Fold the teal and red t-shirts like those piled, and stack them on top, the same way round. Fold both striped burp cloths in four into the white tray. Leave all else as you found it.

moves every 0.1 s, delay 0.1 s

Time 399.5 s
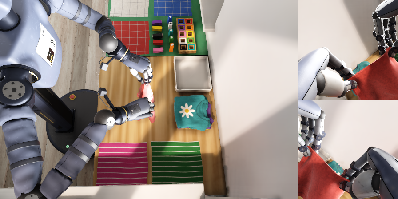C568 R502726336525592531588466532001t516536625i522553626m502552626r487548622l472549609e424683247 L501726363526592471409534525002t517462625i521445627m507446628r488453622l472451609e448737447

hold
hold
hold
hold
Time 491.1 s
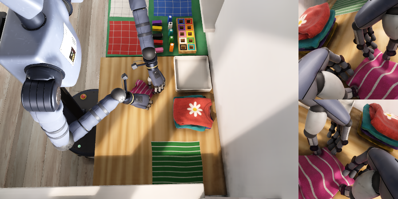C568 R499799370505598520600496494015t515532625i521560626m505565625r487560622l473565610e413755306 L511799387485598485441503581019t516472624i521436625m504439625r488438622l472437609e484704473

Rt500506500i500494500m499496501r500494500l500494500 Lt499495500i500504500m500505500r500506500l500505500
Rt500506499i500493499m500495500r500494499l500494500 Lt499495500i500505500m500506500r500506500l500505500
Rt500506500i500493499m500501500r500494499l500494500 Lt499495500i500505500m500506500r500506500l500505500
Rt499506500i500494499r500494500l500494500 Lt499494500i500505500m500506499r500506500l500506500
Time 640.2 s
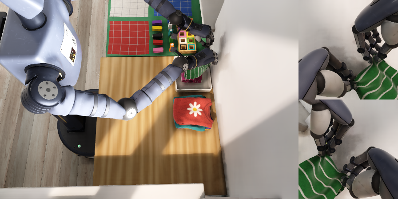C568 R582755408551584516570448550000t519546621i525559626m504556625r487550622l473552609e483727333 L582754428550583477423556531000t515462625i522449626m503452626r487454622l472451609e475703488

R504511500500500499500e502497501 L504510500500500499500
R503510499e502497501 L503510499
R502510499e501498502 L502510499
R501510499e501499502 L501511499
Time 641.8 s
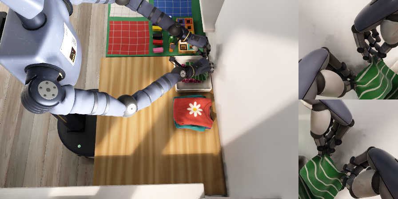C568 R582774407551584516570448549000t519546621i525559626m504556625r487550622l473552609e482727335 L581774427550584477423555532000t515462625i522449626m503452626r487454622l472451609e472720478

R488506499500500502500 L488506500500499503500
R492502499500500502500 L492502500
R497501499
hold
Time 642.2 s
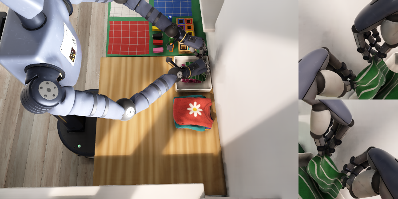C568 R577777407548586516572450549000t519546621i525559626m504556625r487550622l473552609e480730333 L577776427548585477421553531000t515462625i522449626m503452626r487454622l472451609e470720481

L501501500
hold
hold
R495503500500500501500 L495503500500501501500
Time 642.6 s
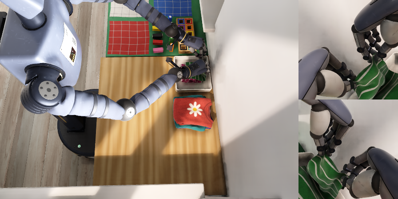C568 R577777407548586516572451549000t519546621i525559626m504556625r487550622l473552609e480730332 L577777427547585477421552531000t515462625i522449626m503452626r487454622l472451609e470720481

R490506500 L490507500
R488508499500501502500 L489509500500501502500
R489507500500502503500 L490509500500502503500
R490509500500501503500e498503496 L491509500500502503500
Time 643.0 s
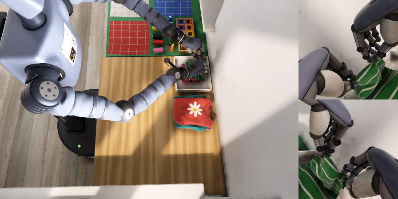C568 R574779407547587516573452549000t519546621i525559626m504556625r487550622l473552609e479732331 L574779427546586477420551532000t515462625i522449626m503452626r487454622l472451609e468721482

R491509500500501503500 L492511500500501503500
R492509499500501504500 L493512500500501504500
R493509499500501504500 L494511500500501504500
R494508499500501503500 L495509500500501503500
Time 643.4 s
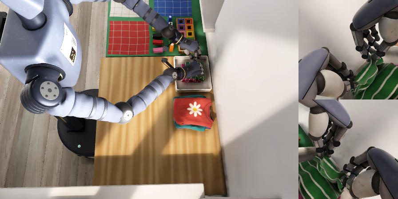C568 R570783407543589515576456547000t519546621i525559626m504556625r487550622l473552609e478733330 L570784427541588475419547534000t515462625i522449626m503452626r487454622l472451609e468720483

R495508500500501502500 L496508500500501502500
R497507500500500502500 L497508500500500502500
R498507500500500502500 L498508500500500502500
R499505500 L499506500
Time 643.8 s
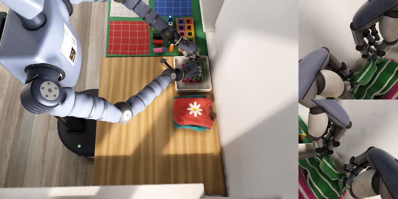C568 R568787407539591514578459547000t519546621i525559626m504556625r487550622l473552609e477734331 L568788427537589475417544535000t515462625i522449626m503452625r487454622l472451609e469720482

R498505500 L499505500
hold
hold
L500500500
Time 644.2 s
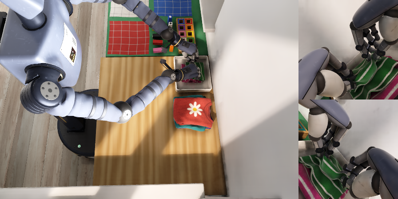C568 R567789407538591514579460546000t519546621i525559626m504556625r487550622l473552609e476734331 L568790426536590475417543535000t515462625i522449626m503452625r487454622l472451609e469721481

hold
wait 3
L499501500
hold
hold
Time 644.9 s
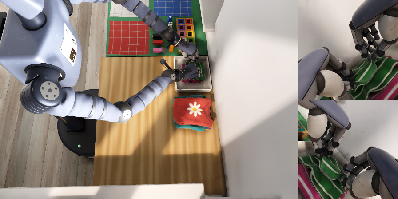C568 R567788407539591514579459547000t519546621i525559626m504556625r487550622l473552609e476734331 L568790426536590475417543535000t515462625i522449626m503452625r487454622l472451609e468721481

hold
R497501499500500501500 L497500500500500501500
R495501499 L495501500
R493500499500500501500 L494501500500500501500
R493500500 L493502500
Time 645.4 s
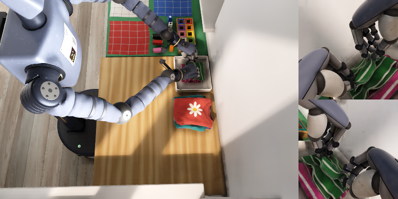C568 R566789407538591514579460547000t519546621i525559626m504556625r487550622l473552609e476735331 L566791426535590475416542535000t515462625i522449626m503452625r487454622l472451609e468721482

R493501500500500501500 L493502500
R494501500 L494502500501500501500
R496500499 L497500500
hold
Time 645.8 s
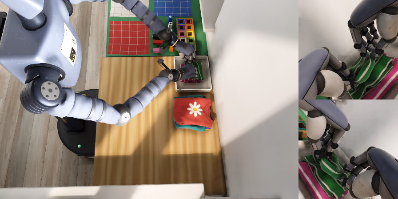C568 R563789406537592514580461546000t519546621i525559626m504556625r487550622l473552609e475736329 L564791426534591475416541535000t515462625i522449626m503452625r487454622l472451609e467721483

hold
hold
R502500500500500499500 L502500500500500498500
R504499500500500497500 L504500501500500497500
R505499500500500496500 L505500501500500496500
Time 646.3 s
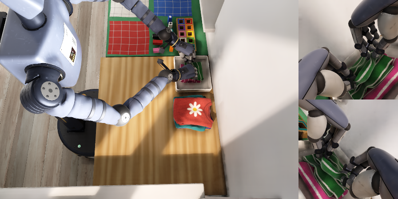C568 R563789406537592514579461546000t519546621i525559626m504556625r487550622l473552609e475736329 L564791426535590475416542535000t515462625i522449626m503452625r487454622l472451609e467721483

R506499500500500496500 L505499500499500496500
R505500500500500496500 L505499500500500496500
R504499500500500496500 L505499500500500496500
R503499500
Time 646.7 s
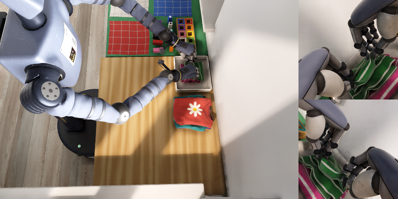C568 R566789406542589514577456546000t519546621i525559626m504556625r487550622l473552609e474737331 L566791426540588475419547535000t515462625i522449626m503452625r487454622l472451609e464726481

hold
hold
hold
R500499499500500502500t499519491i495482493m500494497r500502500l499502500 L500500500500500502500t503467484i497517492m502507496r500497500l500498500
R500499499500500503500t497503498i496493497m500502499r500508500l498509501 L501499500500500503500t501485493i499501499m501495499r500493500l498491501
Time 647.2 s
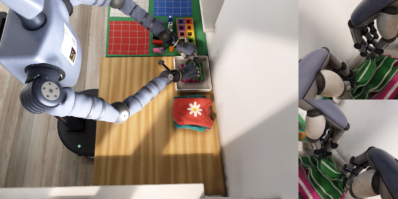C568 R567788407544589514576455546000t519546621i525559626m504556625r487550622l473552609e473737332 L567791426542587475420548535000t515462625i522449626m503452625r487454622l472451609e464727480

R500499499500500504500t497484502i497507498m500512500r500518500l500513501 L502498500500500504500t499509499i499488501m500486500r500483501l499480501
R500499499500500505500t497477503i499512499m500515501l501516500 L500499500500500505500t498518500i499485499m500483500r500481501l500479500
R501498500500500506500t498476503i499514500m500513501r501508499 L501498501501500506500t499522501i498483499m502486499r500487500
R501499500500500506500t499488501i500507500m500506500r500506500l501507499 L500498501501500506500t500511500i499489499m501488500r500492499l501493499
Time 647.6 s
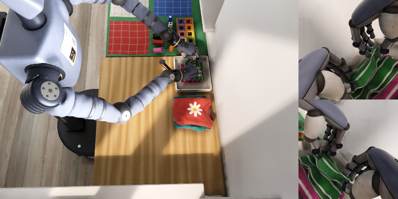C568 R567788406539591514579459546017t516533623i521565625m504566625r487566622l472566610e476735331 L567791426537590475417544535013t515467624i522439626m503440625r487438622l471433610e468722481

R501498499500500506500t500497500i500501500m500501500l500504499 L501498500500500506500i499496500m501494501r500495499
R501498499500500507500 L501499500500500507500t500499500m500497501
R502498499500500507500l500501500 L501498499500501507500
R501499499500500507500e511487500 L501498500500501507500
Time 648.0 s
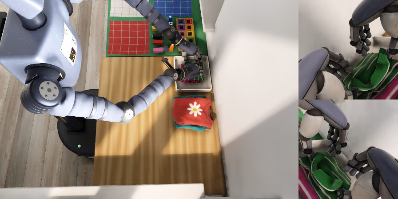C568 R567788406530594514582467546034t515522624i521572625m504571625r487571622l472573609e480731330 L567790427528593475413536535035t515478624i521429626m504429626r487429621l472426609e474714481

R501499500501500508500 L501499500500500508500
R502498499501500508500 L502498502501499508500
L501498501501500505500
hold
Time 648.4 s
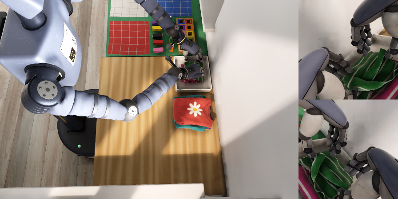C568 R567787406520597515585476546034t515522624i521571625m504571625r487571622l473574609e484726331 L567790427518595475410526535034t515478624i521429626m504429626r487429621l472426609e481704479

hold
hold
R500500500500499503500 L500501498500499503500
R501501499500499505500 L500503496500498505500
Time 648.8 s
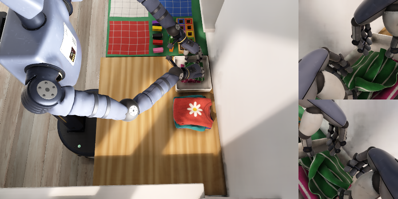C568 R567787406519597515586477546034t515522624i521571625m504571625r487571622l473574609e484725331 L567789427516596475410524535034t515478624i521429626m504429626r487429621l472426609e482702478

R501501499500498506500 L500503496500498506500
R500502499500498506500 L498503497500499506500
R500501500500498506500 L498502498500499506500
R499501500500499506500 L498503499500498506500
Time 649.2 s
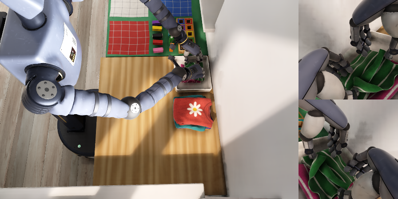C568 R567788405510598515586484548034t515522624i521571625m504571625r487571622l473574609e486722332 L567791426509596475407517533034t515478624i521429626m504429626r487429621l472426609e486698474

R498502500500499506500 L498503500500499506500
R497501499500499505500 L496503499500499505500
R496500500500499505500 L496500499500499504500
R494500500500500504500 L493500499500500504500
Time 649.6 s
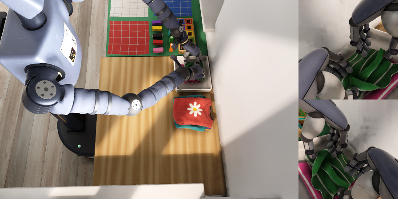C568 R566789405501599515586491550034t515522624i521571625m504571625r487571622l473574609e487720335 L566792425501597475405509531034t515478624i521429626m504429626r487429621l472426609e489694469

R492500500500500503500 L492499500500500504500
R490500499500500503500 L491500501501500504500
R491499499499500503500 L491500500501500503500
R492500500499500503500 L492500500500500503500
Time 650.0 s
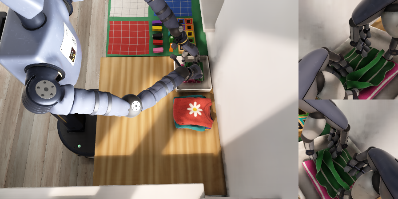C568 R562789405496599515586496550034t515522624i521571625m504571625r487571622l473574609e487721333 L562792425496597475405504531034t515478624i521429626m504429626r487429621l472426609e491691468

R493500501500500503500 L492500500
R493500500500500503500 L493499500500500502500
R492499500500500502500 L493499500500500502500
R493499500500500502500 L493499500500500502500
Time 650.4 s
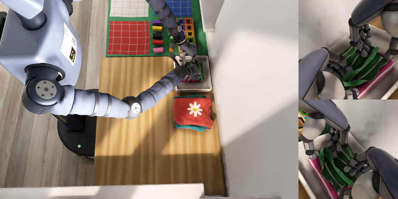C568 R559789405492599514587500550034t515522624i521571625m504571625r487571622l473574609e487721331 L559792425492597475405500531034t515478624i521429626m504429626r487429621l472426609e491688469

R496500499
L498499501
hold
hold
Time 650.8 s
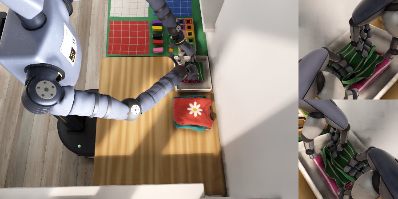C568 R557789405490599514587502550034t515522624i521571625m504571625r487571622l473574609e487722330 L557792425491596475405499531034t515478624i521429626m504429626r487429621l472426609e491687469

hold
R498500500t500504500i500495500m500495500r500495500l500495500 L499500499500501501500t500494500i500507500m500506500r500504500l500505500
R496500500500500501500 L497500499
R495500499t500504500i500495500m500494500r500494500l500495500 L496500499500500501500t500495500m500506500r500504500l500505500
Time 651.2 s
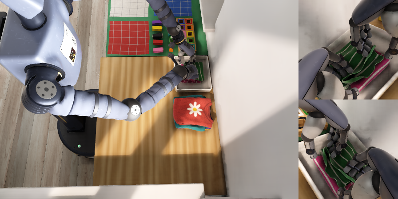C568 R557789405490599514587502550029t515524624i521569625m504569626r487569622l473571609e487722330 L556792425490596475405498531028t515475624i521433626m504432626r487431621l472429609e491687469

R496499499500500501500t500504500i500497500r500497500l500497500 L496500500t500497499i500503499m500502499r500508500l501508500
R497500499500500501500t500499500i500499500m500499500r500497500l500497500 L496500499500500501500t500492498i500505499m500502499r500509500l501508500
R497501499500500502500t500505499i500497499m500498499r500494500l500494500 L497501499500500502500t500499500i500499500m499500500r500501500l501500500
R497502499t500502500i500499500m500500499r500501500l500501500 L497502499i500498500r500497500l500496500
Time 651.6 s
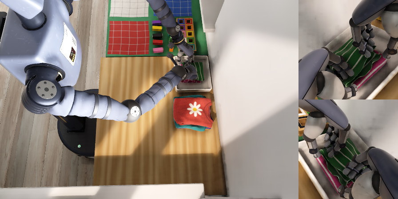C568 R555789405488598514587503550022t515527624i521565625m504565626r487564622l472566609e486722329 L555792425488596475405497531016t515468623i521438625m504436625r487440621l473438609e491686470

R498502499t500503500i500498500m500498500r500496500l500496500 L498503500500500501500
R499502500t500507498i500496499m500497499 L498503500
R499502500t500500501i500501500m500501500r500502500l500502500 L499503500t500501500
R499502500t500498501 L500503500m501500500
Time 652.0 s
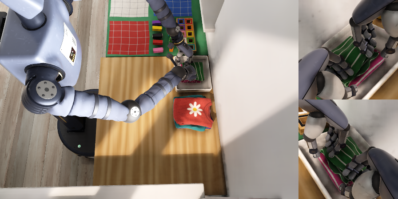C568 R554790405487598514587504550013t515533623i521561624m504562624r487560622l472562609e486723328 L554793425487596475405495531020t515470624i521436625m503435625r487436621l473433609e491686469

R500502500m500502501 L500502499
L500501499
hold
hold
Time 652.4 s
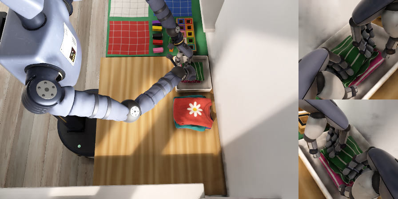C568 R554790405487598514586504550019t515530625i521564625m504564625r487564622l472567609e486723329 L554794425487596475405495531020t515471624i521436625m504435625r487436621l473433609e491687468

hold
R500496499e503496495 L500495500500500499500
R500492499500500499500 L499491500
R500489499500500498500 L499488501500500498500
R498489499501500497500 L499488501500500497500
R498488499500500497500 L498486501500500497500
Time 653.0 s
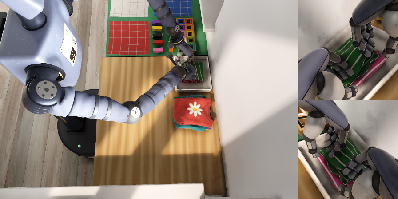C568 R554788404489598514587503550019t515530625i521564625m504564625r487565622l472567609e487722326 L554791425489596475405497531020t515471624i521436625m504435625r487436621l473433609e491685471

R496488497500500497500 L497485501500500497500
R495486496500500496500 L495485502500500496500
R493487494500500496500 L493484503500500496500
R491487495500500496500 L492484502500500496500
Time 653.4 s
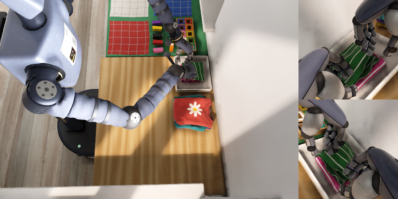C568 R553782403494599514587498550019t515530625i521564625m504564625r487565622l472567609e487722321 L553785426494597475405502531020t515471624i521436625m504435625r487436621l473433609e488681477

R491488495500500496500 L491486502500500496500
R491490494500500497500 L490487502500500497500
R489491495501500498500 L489488502500500497500e492493513
R487492494500500498500 L487490502500500497500
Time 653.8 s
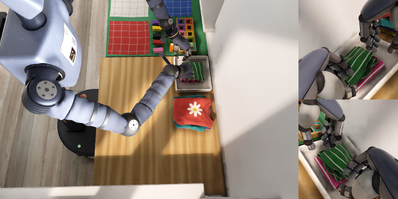C568 R550777401500599514586493550019t515530625i521564625m504564625r487565622l472567609e485723314 L549779427499597476405507531020t515471624i521436625m504435625r487436621l473433609e484678484

R486492494500500498500 L486491502
R485493495500500498500 L485491502500500498500
R486495494500500498500 L485492502
R490497496 L490495501
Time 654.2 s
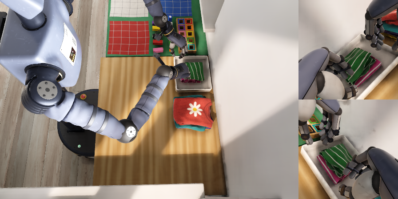C568 R544774398503599515586490550019t515530625i521564625m504564625r487565622l472567609e483725308 L543774427503597476406511531020t515471624i521436625m504435625r487436621l473433609e480676490

hold
hold
L500501500
hold
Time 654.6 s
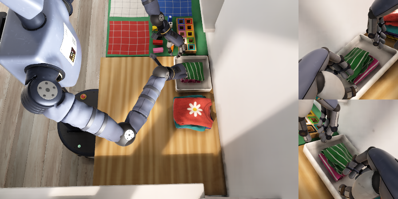C568 R542773397504599515586489550019t515530625i521564625m504564625r487565622l472567609e482725306 L541773428504597476406511531020t515471624i521436625m504435625r487436621l473433609e478675492

hold
R490495493499502499500t500492500i500508500m500508500r500508500l500508500 L490496498501500499500t500509500i500491500m500491500r500491500l500491500
R480490486499504499500t500483500i500516500m500517500r500517500l500515500 L481492496502499498500t500518500i500483500m500486500r500482500l500485500
R476488481499505499500t500477500i500523500m500523500r500523500l500519500e490501478 L477490496503498498500t500524500i500476500m500481500r500476500l499477499e491496510
